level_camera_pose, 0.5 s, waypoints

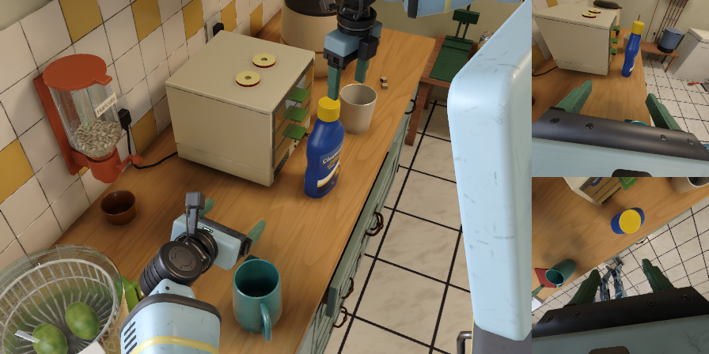R 157 562 820, -1 100 -1, 71 1 70, 74. L -62 678 577, 37 39 84, 90 8 -44, 95. Camera 1784, 0 71 71, 100 1 0
R539640455499600499571501570074 L484669394537539584590508456095

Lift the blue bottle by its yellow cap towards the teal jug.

R536650467499600499598501480071 L481673398537531588592499462095
